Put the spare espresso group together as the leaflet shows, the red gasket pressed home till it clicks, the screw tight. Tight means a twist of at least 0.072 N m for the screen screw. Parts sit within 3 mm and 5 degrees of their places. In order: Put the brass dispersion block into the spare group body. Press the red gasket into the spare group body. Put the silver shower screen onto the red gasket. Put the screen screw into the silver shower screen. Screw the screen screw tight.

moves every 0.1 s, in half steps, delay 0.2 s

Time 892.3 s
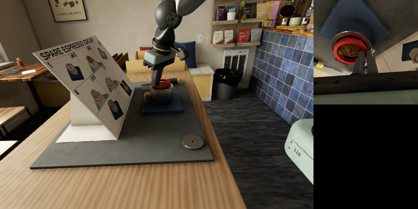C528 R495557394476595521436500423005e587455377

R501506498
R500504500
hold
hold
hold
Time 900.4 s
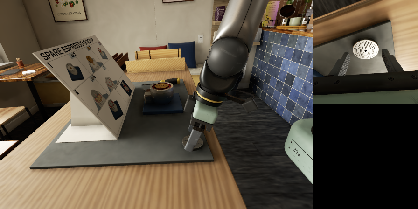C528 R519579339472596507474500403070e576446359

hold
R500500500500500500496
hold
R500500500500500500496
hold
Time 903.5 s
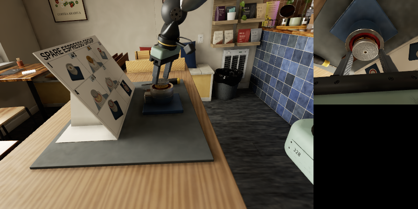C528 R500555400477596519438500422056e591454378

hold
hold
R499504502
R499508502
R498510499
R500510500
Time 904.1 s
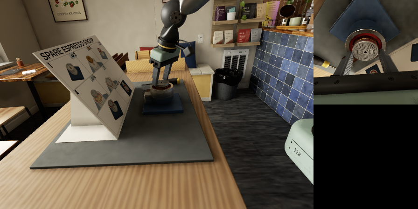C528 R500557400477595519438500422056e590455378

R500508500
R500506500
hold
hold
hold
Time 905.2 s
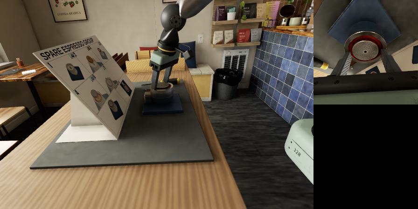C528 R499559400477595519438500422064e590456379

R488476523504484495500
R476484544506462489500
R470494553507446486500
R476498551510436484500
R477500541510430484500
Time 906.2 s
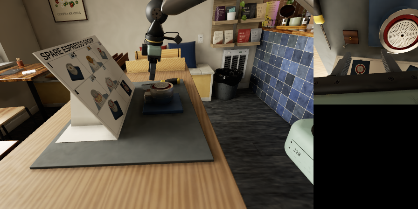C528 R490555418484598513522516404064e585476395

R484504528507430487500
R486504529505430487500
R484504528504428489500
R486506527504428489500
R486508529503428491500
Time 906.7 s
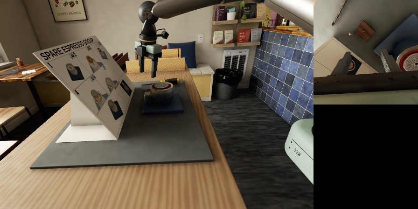C528 R486556426489599508580513442064e578488400

R484510528501428490500
R486512529501428490500
R486516529501428492500
R486520529500430494500
R484524528500432494500
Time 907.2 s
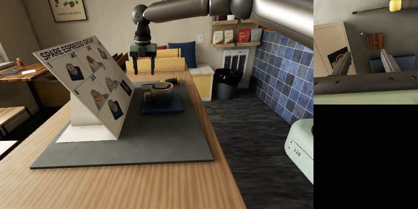C528 R482559434495600504600505508064e568498400

R484528526500438494500
R488532521498446495500
R492534516499456496500
R493538513499468497500
R495534507498478499500
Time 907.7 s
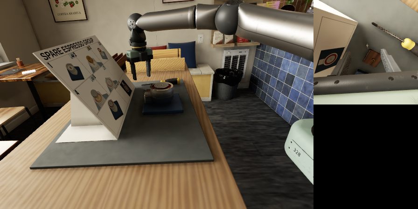C528 R478566441499600500579500562064e557509398

R499524504500490500500
R499514502
hold
hold
R500500500500498500500
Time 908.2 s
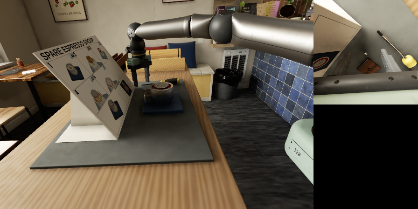C528 R477573443500600500570500572064e555513397

hold
hold
R501506496500504500460
R504514495500508500460
R505518498500510500460
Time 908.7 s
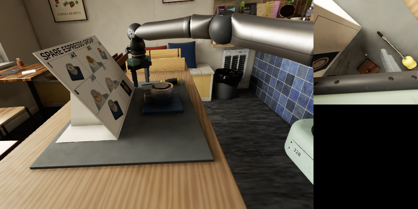C528 R477574442500600500569500572064e556513397

R503520499500510500500
R500520500500508500500
R500520500e499496497
R500516500
R500508500
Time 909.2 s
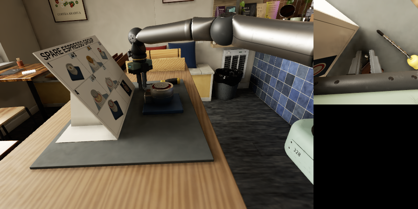C528 R478580442500600500575500566015e557514398

hold
hold
R500500500500500500497
R500500500500500500496
hold
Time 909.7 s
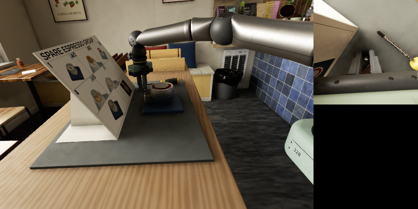C528 R478581442500600500575500566012e556514398

R501500498500500500497
hold
R500500500
hold
hold
hold
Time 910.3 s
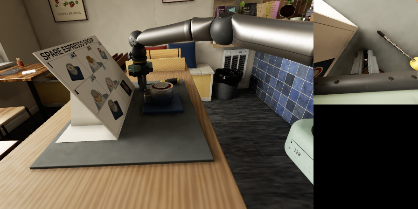C528 R478581442500600500575500566008e557514398

hold
R500484500500500500497
R503466497502500501500
R509446486506502500500
R513434475515506501497
R519440464528512504500
R526454458538518507500e564398493
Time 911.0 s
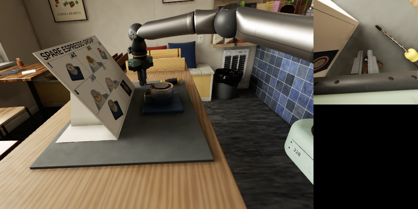C528 R479569439499600506576497564008e563504399

R527462454547522510500e551392476
R526466450554524515500
R529472449559526519500
R530476447562526522500
R528478446561522526500
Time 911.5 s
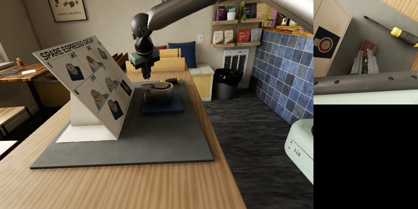C528 R487559426494585553589481541008e574475391

R529480449558520527500
R528480451556518528500
R526480450552512527500
R526482450543510524500
R525486454534508518500
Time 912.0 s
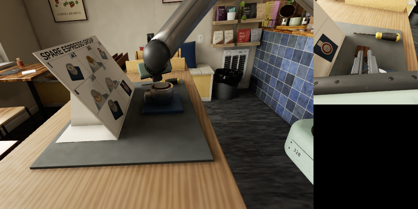C528 R495553411489542590598491516008e564466379

R523490459525504513500
R519496464514502507500
R515504476508502503500
R507510487502502501500
R501510496
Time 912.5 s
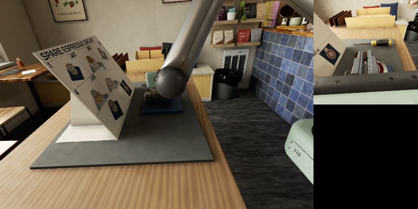C528 R501551401488521597599499512008e556469376

R500506500
hold
hold
R500502500
R500506500
R500508500
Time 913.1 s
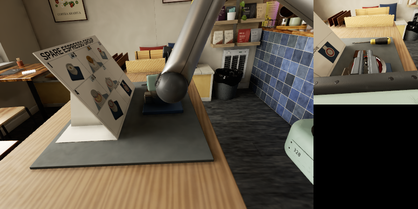C528 R501552400489521597599499511008e555470376

R500508500
R500506500
R500506500
R500506500
R500504500
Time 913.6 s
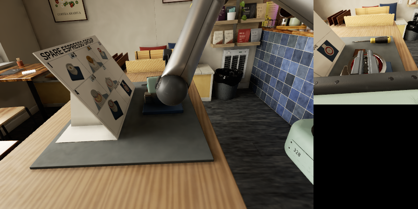C528 R501554400489521597599499511008e554472377

hold
R500502500
hold
hold
hold
R500504500
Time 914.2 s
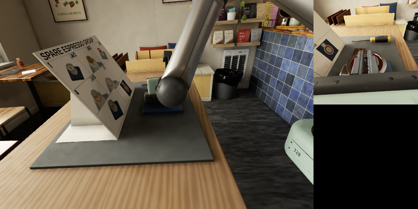C528 R501555400489521597599499511008e554473377

hold
R500504500
hold
hold
hold
R500500500500500500509
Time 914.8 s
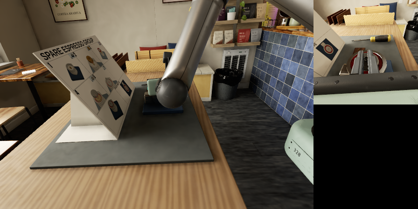C528 R501556400489521597599499511008e553473377

hold
hold
hold
R500494500499500497500
R500486500493500495500
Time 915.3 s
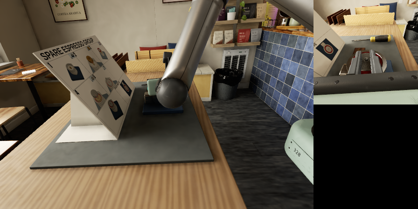C528 R501556400489521597599499511017e553473377

R501484498481496487500
R501490498465492473500
R501496496451486464500
R501500496445480459500
R501504496442476460500
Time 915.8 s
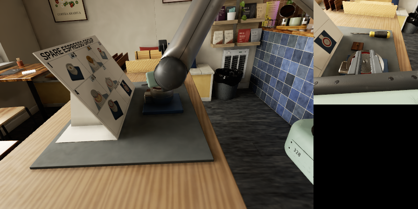C528 R501553400490547588597484520017e566463376

R499506496439472463500
R499504497439470468500
R501504498442468473500
R501506498446466479500
R500506500451468483500
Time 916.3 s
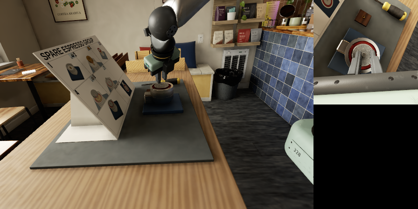C528 R501554399495589546579475557017e584461383

R500508500456472486500
R500508500461476490500
R502506501469480493500
R500508500476484496500
R500510500486490497500
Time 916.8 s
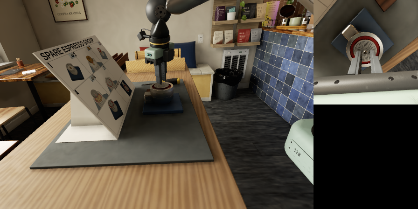C528 R501556399499600507559495581017e590475395

R500512500
R501512498
R500506500500500500500
hold
hold
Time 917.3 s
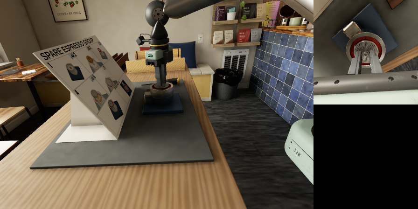C528 R501558399500600500555500584017e589479398

hold
R500500500500500500483
R498500499
hold
R498500499500508500500
R498500499500546500500
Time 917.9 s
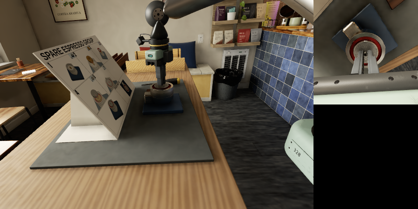C528 R501558398500600500555500584007e589479398

R498500499500584500500
R497500501500602500500
R497500501502606501500
R499500502502606501500
R499500502500604500500
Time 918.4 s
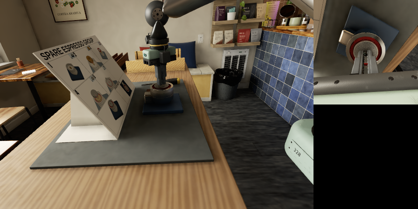C528 R501558398500600500595500533007e587473393

R500500500500604500500
R500500500502606501500
R500500500501606498500e480466465
R500500500500606500500
R500500500500606500500
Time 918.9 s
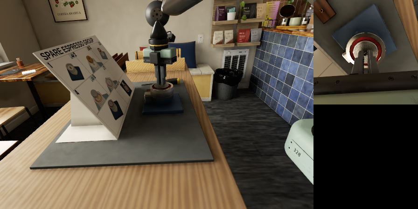C528 R501558398500600500577500436007e583464386

R500500500500606500500
R500500500500604500500e489488483
R500500500500604500500e498500499
R500500500498606499500e501504504
R500500500498606499500e500500500
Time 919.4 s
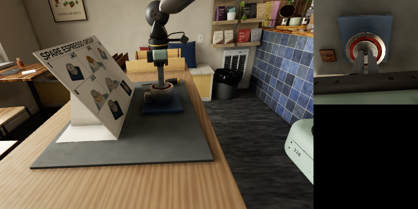C528 R501558399500600501485500401007e580460380

R501500498500606500500e500500500
R501500498500604500500e503502503
R501500498500606500500e499498497
R501500498500606500500e498496495
R501500498500604500500e500500500
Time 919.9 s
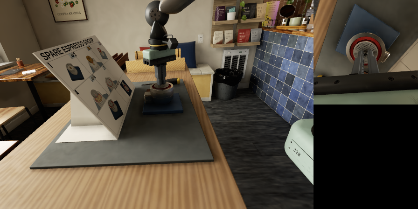C528 R501558399500600500408500461007e580460380

R501500498500604500500e501502503
R499500497499606502500e502500501
R499500497499606502500e500500500
R499500497500606500500e499498497
R498500499500598500500e496496494
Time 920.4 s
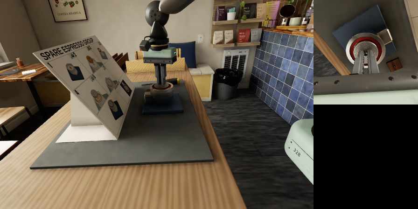C528 R501558399500600500419500559007e580459380

R498500499499560502500
hold
R498500499500502500500
hold
R498500499500500500510
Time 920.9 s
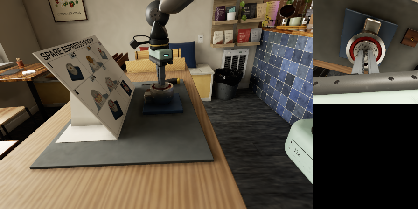C528 R501558399500600500464500593007e579459379

R498500499500500500508
hold
hold
R500500500500492500500
R500500500500456500500
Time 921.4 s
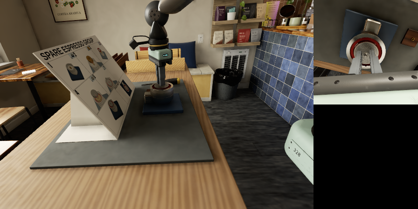C528 R501558398500600500465500594015e579459379

R502500501500418500500
R502500501500402500500
R500500500500400500500
R500500500500400500500
R500500500498400499500
